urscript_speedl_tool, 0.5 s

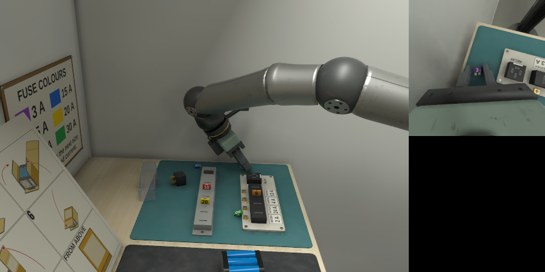R 112 449 920, 55 82 17, 30 0 -95, 28. Camera 464, 0 37 93, 100 -1 0

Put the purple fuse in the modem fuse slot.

speedl(in_tool([0.002, 0.008, -0.010, 0.03, -0.01, -0.06]), a=5)
rq_move(235)
